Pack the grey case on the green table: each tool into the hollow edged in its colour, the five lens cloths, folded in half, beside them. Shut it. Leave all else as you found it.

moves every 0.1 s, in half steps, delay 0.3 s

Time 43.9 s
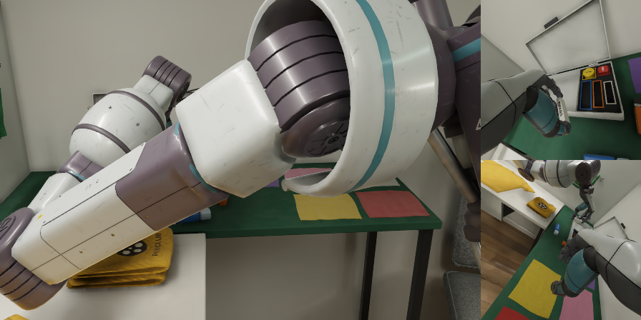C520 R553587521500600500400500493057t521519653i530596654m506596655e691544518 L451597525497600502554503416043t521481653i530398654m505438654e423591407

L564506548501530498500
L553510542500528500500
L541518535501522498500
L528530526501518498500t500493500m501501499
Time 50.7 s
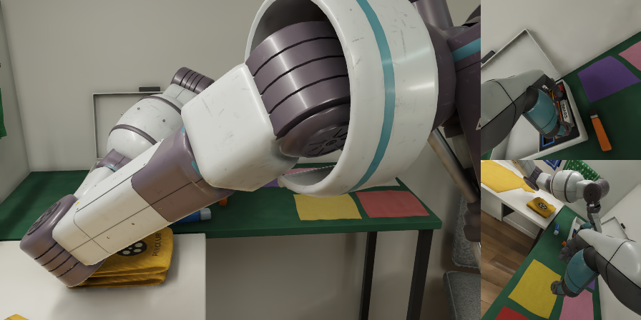C520 R553587521500600500400500493057t521519653i530596654m506596655e691544518 L472605544498600499516500401047t521482653i530392655m506439653e430594423

hold
hold
L498500490t500496500i500502500m499479502
L497498479501498498500t500493500i500505500m499472501
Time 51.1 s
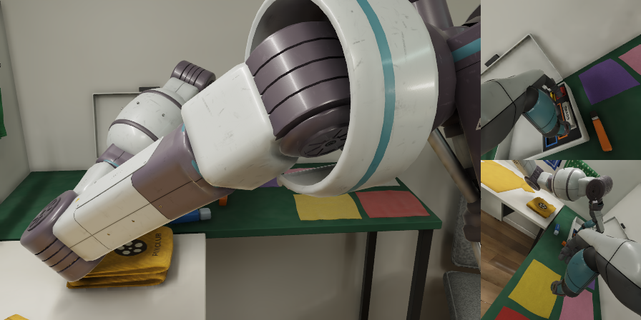C520 R553587521500600500400500493057t521519653i530596654m506596655e691544518 L473603545498600499516500401045t521481653i530392655m506439653e430593424

L496496465t500493500i500508500
L496496455501498496500i500510500m500489500
L494494445501498496500i500511500
L493494440502496494500i500511500e478498442
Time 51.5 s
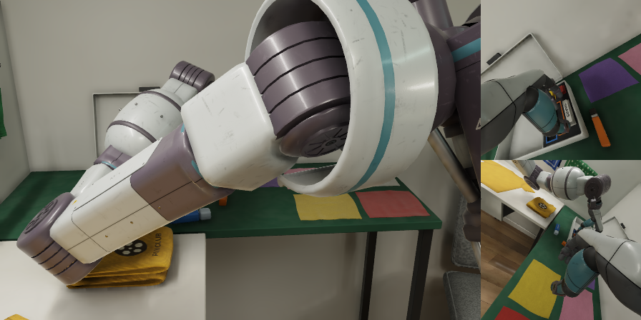C520 R553587521500600500400500493057t521519653i530596654m506596655e691544518 L472602540499600500517500401049t521474653i530398655m505412654e429593420

L495494438t500497500i500500499m500501500
L494494435503496497500t501494499i500499499m500502499
L494496435501496496500t500500501i500503500m501500500
L493498437502496494500t500501500i500504500m501500500
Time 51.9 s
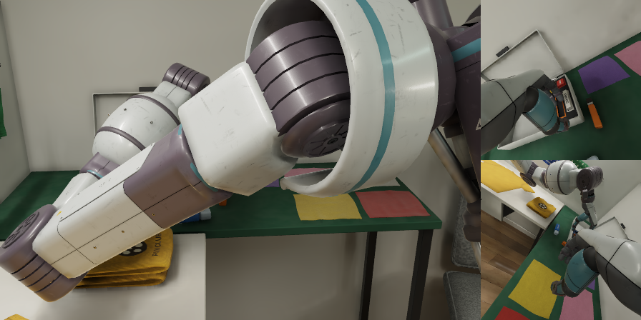C520 R553587521500600500400500493057t521519653i530596654m506596655e691544518 L471601527502600502519502402042t521472653i530407654m506412654e425593409

L495504438502498494500t500498500i500505500m500501500
L496512439501498496500t500501500i500502500m500499500
L498526446500498497500t500502500
L498538456
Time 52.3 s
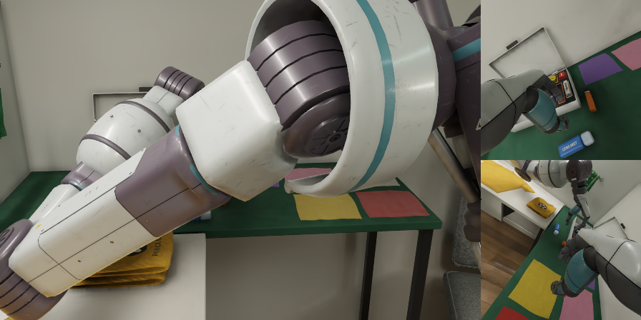C520 R553587521500600500400500493057t521519653i530596654m506596655e691544518 L470601514505600505522503402038t522470653i530411654m506413654e422593395

L499548467
L502546478
L500536487
L501526493
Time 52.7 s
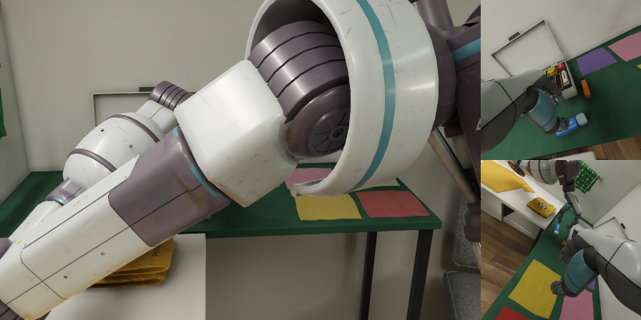C520 R553587521500600500400500493057t521519653i530596654m506596655e691544518 L470609506506600505523503403041t521473653i530411654m506411654e421593382

L501514496
hold
hold
hold
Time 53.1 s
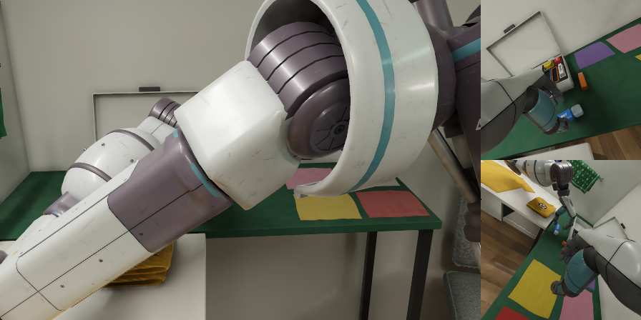C520 R553587521500600500400500493057t521519653i530596654m506596655e691544518 L470614504506600505523503403041t521473653i530411654m506411654e422594378

L499504502
L499510502
L500516500e498498493
L501520498
L498522499
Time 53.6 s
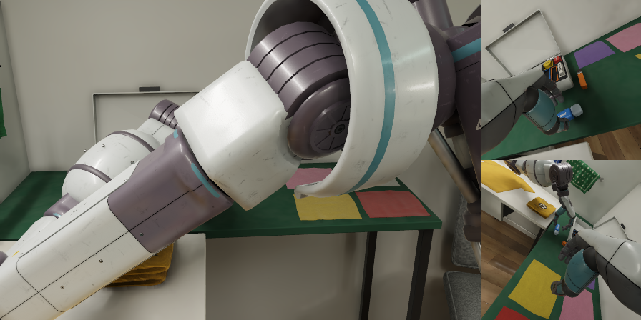C520 R553587521500600500400500493057t521519653i530596654m506596655e691544518 L470614504506600505523503403041t521473653i530411654m506411654e422594377

L500522500
L500518500
L500512500
hold
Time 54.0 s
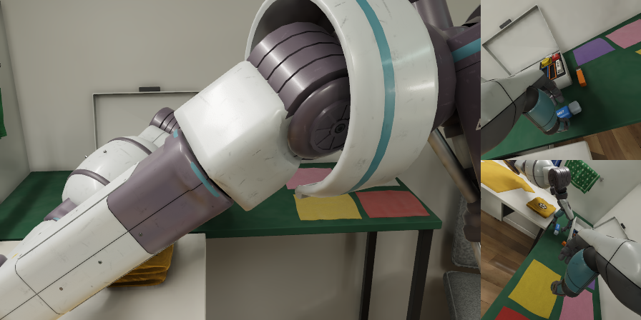C520 R553587521500600500400500493057t521519653i530596654m506596655e691544518 L470619504506600504523503403041t521473653i530411654m506411654e422595376

L500502500
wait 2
Lt500498500i500501500m500501500
Lt500495500i500504500m500504500
hold
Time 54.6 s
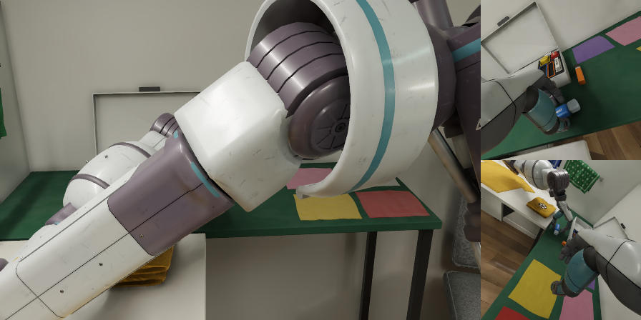C520 R553587521500600500400500493057t521519653i530596654m506596655e691544518 L470620504506600505523503403041t521473653i530412654m506411654e422595375

Lt500496500i500504500m500504500
Lt500496500i500504500m500504500
Li500504500m500504500
Lt500496500i500504500m500504500
Lt500496500i500504500m500504500
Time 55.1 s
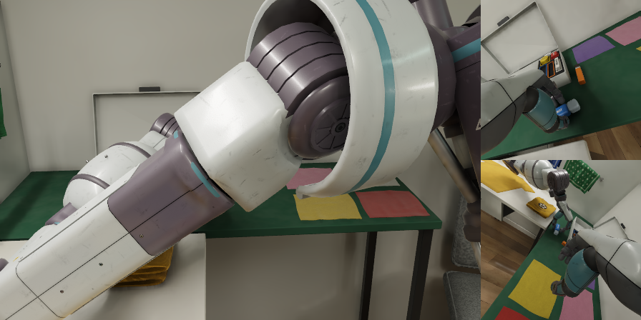C520 R553587521500600500400500493057t521519653i530596654m506596655e691544518 L470620504506600505523503403029t522466653i530417654m506417654e422595375

Lt500501500i500499500m500505500
Lt500498500i500501500m499500500
Lt500494498i500503499m500500499
Lt501489498i500506499m500501499
hold
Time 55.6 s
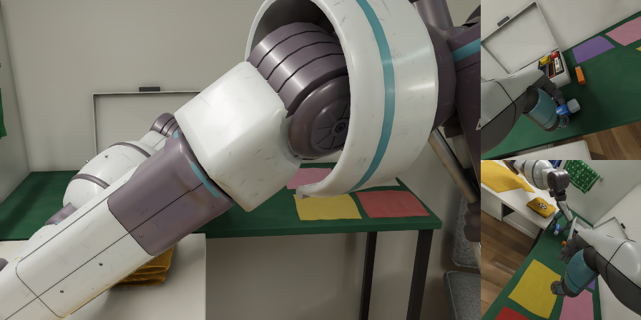C520 R553587521500600500400500493057t521519653i530596654m506596655e691544518 L470620504506600505523503403026t522466654i530419655m506421655e422595375

Li500506499m500504499
hold
hold
L500490500500496500500
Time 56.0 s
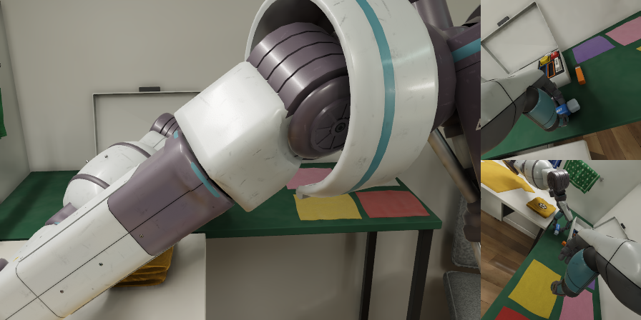C520 R553587521500600500400500493057t521519653i530596654m506596655e691544518 L470620504506600505523503403024t522464653i530419655m506419654e422595375

L500480500500492500500
L500466500500488500500
L500456500500484500500
L499442502500480500500
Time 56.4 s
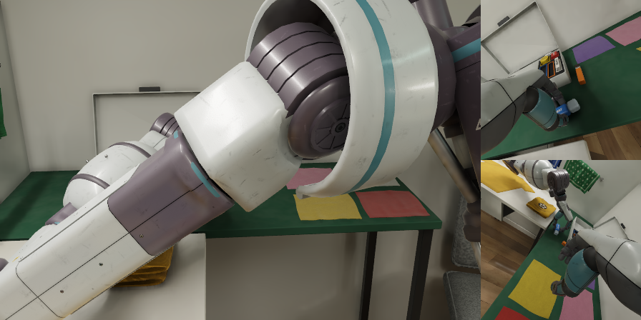C520 R553587521500600500400500493057t521519653i530596654m506596655e691544518 L470619504506600505525503403024t522464653i530420655m506420654e423595376

L499434504500476500500
L494434513499474502500
L491442524499470502500
L490460528499468502500
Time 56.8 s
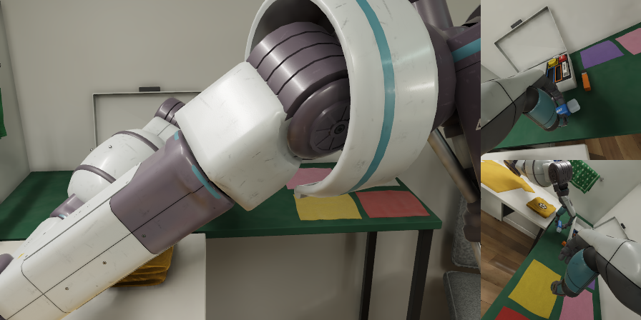C520 R553587521500600500400500493057t521519653i530596654m506596655e691544518 L469609504506600506536503407024t522464653i530420655m506420654e423596383

L491478526499468502500
L490490528499468502500e516508558
L489494532499468502500
L486498535499468502500
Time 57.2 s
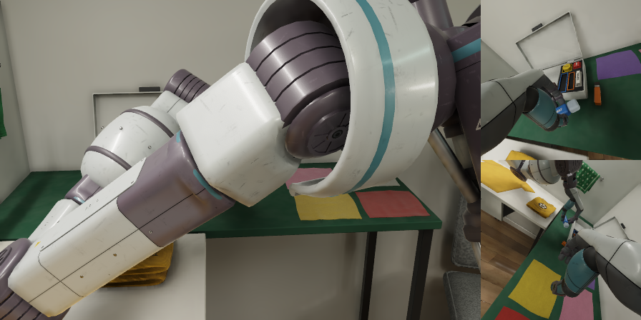C520 R553587521500600500400500493057t521519653i530596654m506596655e691544518 L468599509504600507555503417024t522464653i530420655m506420654e426598396

L485500540500468500500
L484500541500468500500
L484500541499468502500e521502559
L485500540500470503500e503480555
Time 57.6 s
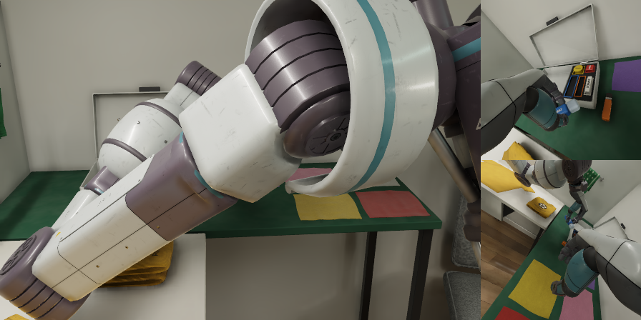C520 R553587521500600500400500493057t521519653i530596654m506596655e691544518 L465598516503600507575503434024t522464653i530420655m506420654e430600408

L487500541500470503500e465432551
L487500541500470500500e438388549
L482500540500468500500e436372548
L482500537500468500500e452378551
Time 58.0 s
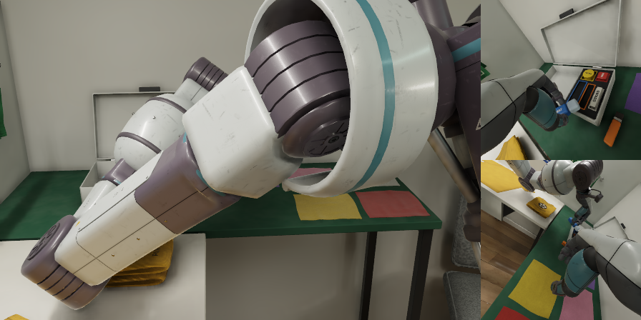C520 R553587521500600500400500493057t521519653i530596654m506596655e691544518 L462598524501600508586503449024t522464653i530420655m506420654e430595420

L483500536500468500500e468390551
L486500532498468499500e479398550
L488500529498470499500e489408548
L488504529500472500500e498428546
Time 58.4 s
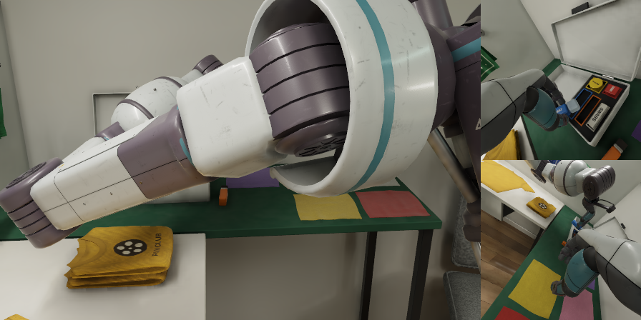C520 R553587521500600500400500493057t521519653i530596654m506596655e691544518 L458598533498600507596504473024t522464653i530420655m506420654e420570430

L487510531500474500500e506452542
L490524528500478500500e510468535
L493534520500482500500e511478527
L498534512500486500500e507486519
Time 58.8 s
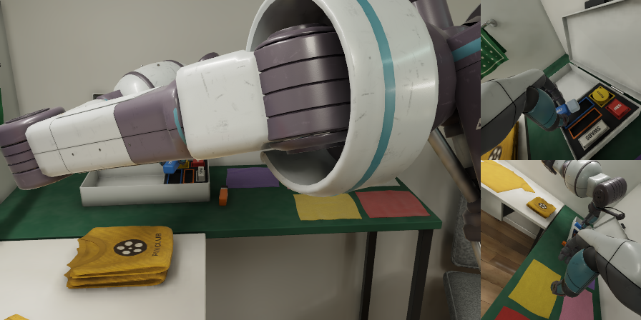C520 R553587521500600500400500493057t521519653i530596654m506596655e691544518 L455599539497600507600504494024t522464653i530420655m506420654e419555440

L499526504500490500500e505490512
L502516501501494498500e503496505
hold
L500500500500500500500
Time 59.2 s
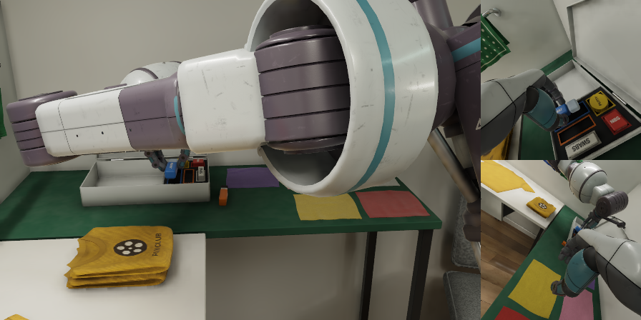C520 R553587521500600500400500493057t521519653i530596654m506596655e691545518 L454606542496600506600503505024t522464653i530420655m506420654e421552445

hold
hold
L502502501e500494503
L502502504e499488504
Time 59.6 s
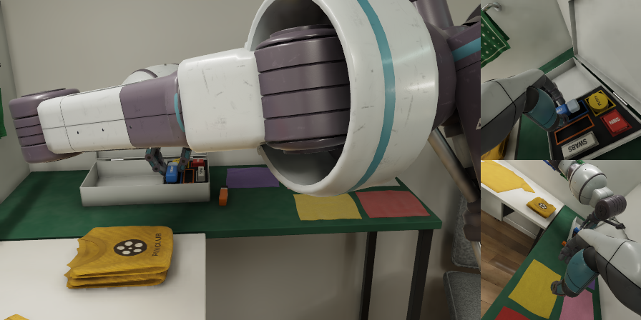C520 R553587521500600500400500493057t521519653i530596654m506596655e691544518 L454606542496600507600503506024t522464653i530420655m506420654e421551445

L505502507503500500500e501482508
L505502509e503480513
L505502507502498501500e501482508
L503500505e501482508
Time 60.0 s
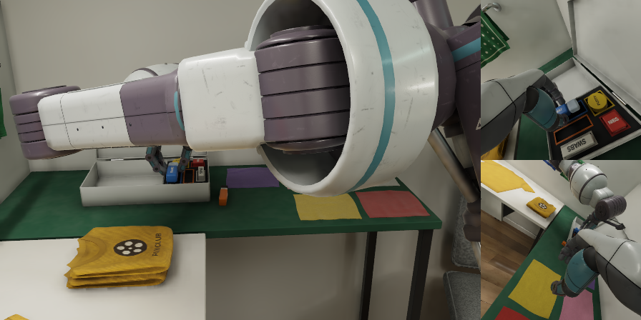C520 R553587521500600500400500493057t521519653i530596654m506596655e691544518 L455607543496600507600503506024t522464653i530420655m506420654e421549446

Le500486506
hold
hold
L499502502e498492499
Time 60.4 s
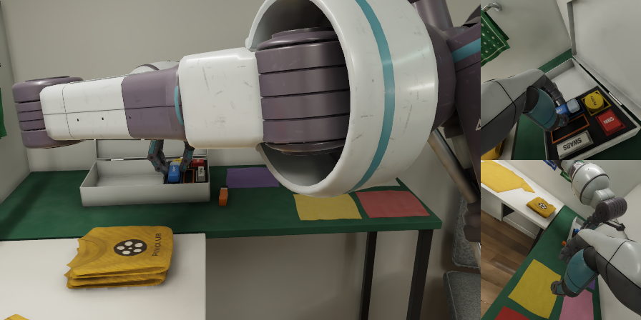C520 R553587521500600500400500493057t521519653i530596654m506596655e691545518 L456607544496600508600504507024t522464653i530420655m506420654e421546448

L499506502e499486502
L499508502e499480504
L500510500e499482504
hold
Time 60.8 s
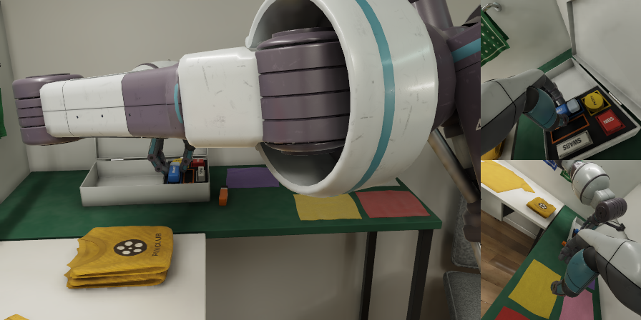C520 R553586521500600500400500493057t521519653i530596654m506596655e691544518 L455607544496600508600504507024t522464653i530420655m506420654e421544448

hold
hold
Lt500493498i499505498m500502499
Lt500498500i500502500m500501500
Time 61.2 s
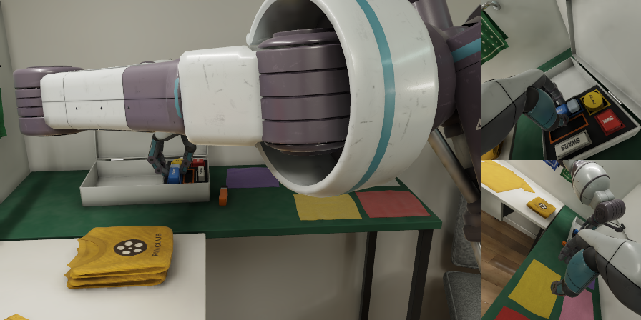C520 R553587521500600500400500493057t521519653i530596654m506596655e691544518 L455609544496600508600504507024t522464653i530420655m506420654e421542448

Lt500501500i500499500m500499500
hold
Li500499500m500499500
Lt500501500i500499500m500499500
Lt500503500i500497500m500497500
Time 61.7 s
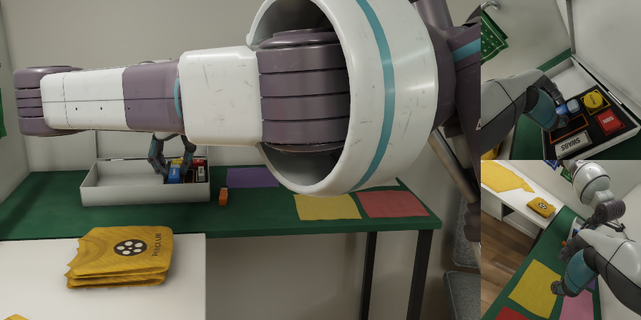C520 R553587521500600500400500493057t521519653i530596654m506596655e691544518 L455609544496600508600504507027t521466654i530419655m506419655e421542448

Lt500504500i500496500m500496500
Li500497500m500497500
Lt500501500m500499500
hold
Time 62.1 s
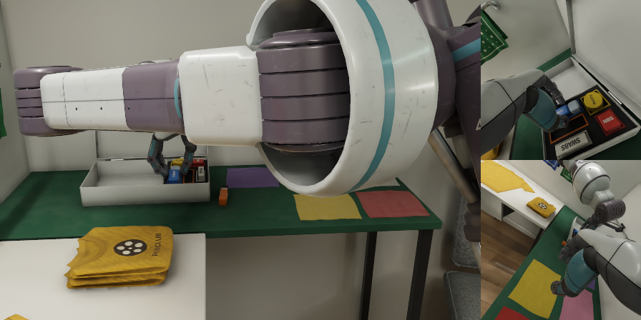C520 R553587521500600500400500493057t521519653i530596654m506596655e691544518 L455609544496600508600504507033t521469654i530415655m506415655e421542448

hold
L500490500500502500500e497484500
L500478500500504500500e494470498
L501462498500506500500e493452499
L503454497500510500500e491454495
L512456495500516500500e491462492
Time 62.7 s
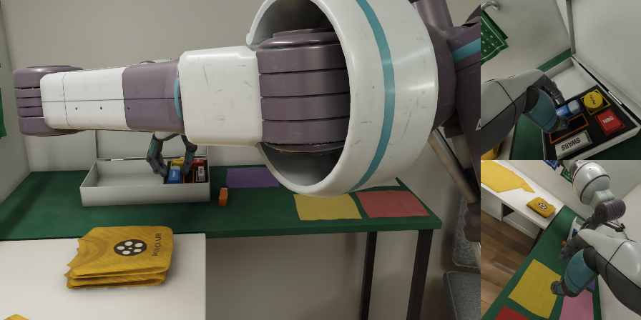C520 R553587521500600500400500493057t521519653i530596654m506596655e691544518 L455607545496600508600504505034t521469654i530415655m506415655e421539448

L521466494497522500500e491476489
L522480492497530500500e487486481
L518490494497536500500e484488476
L516496493498538499500e483486473
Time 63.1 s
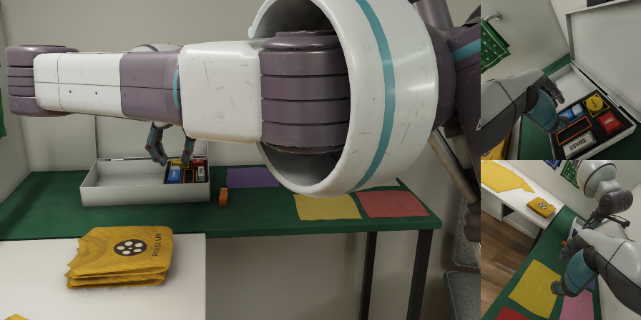C520 R553587521500600500400500493057t521519653i530596654m506596655e691545518 L457599544496600508600504497034t521469654i530415655m506415655e419531447

L521500494497538500500
L523500491497538500500
L526504491498538499500
L528504492498538499500
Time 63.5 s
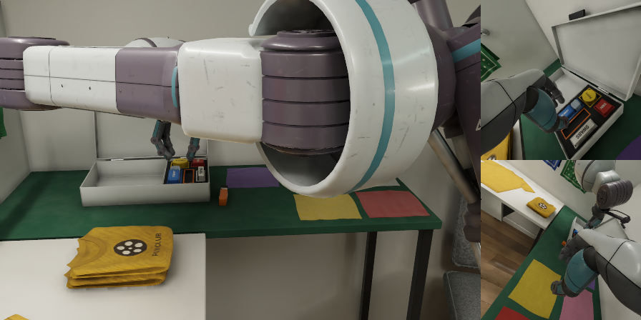C520 R553587521500600500400500493057t521519653i530596654m506596655e691544518 L461597542498600507596504472034t521469654i530415655m506415655e416529442

L526504491498538499500e486510473
L526502491500538500500e486508473
L527502489500536500500e488500477
L526502491498536499500
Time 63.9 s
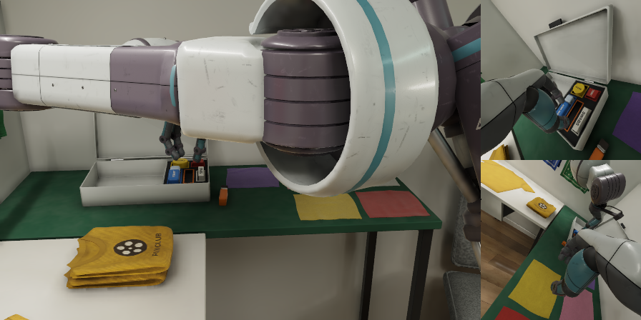C520 R553587521500600500400500493057t521519653i530596654m506596655e691544518 L467597540499600505583504444034t521469654i530415655m506415655e413529437

L528502492497538500500
L528502492497538500500
L526504491498538499500
L526504491498538499500e489496475
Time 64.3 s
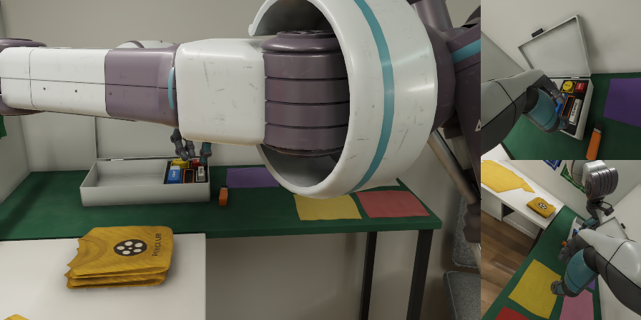C520 R553587521500600500400500493057t521519653i530596654m506596655e691545518 L472598539499600504568504426034t521469654i530415655m506415655e411529433

L527504489498538499500e491490479
L526502491498536499500
L526504491498536499500
L526500493498538499500
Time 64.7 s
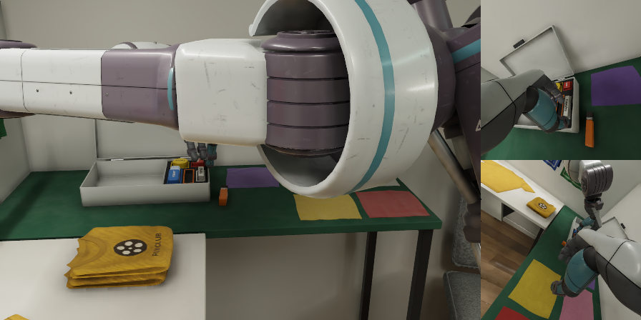C520 R553586521500600500400500493057t521519653i530596654m506596655e691544518 L478598537499600503545503411034t521469654i530415655m506415655e409528429

L528502492497538500500
L525502492497534500500e496490492
L522502492498530499500e498490493
L515502494498522499500
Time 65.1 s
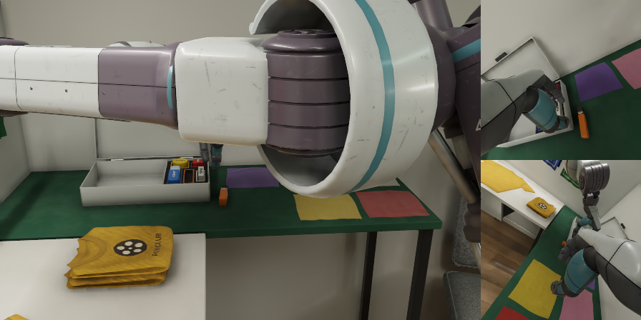C520 R553587521500600500400500493057t521519653i530596654m506596655e691545518 L484599535500600502519502402034t521469654i530415655m506415655e408528426

L509504495498516499500
hold
L503500500
hold
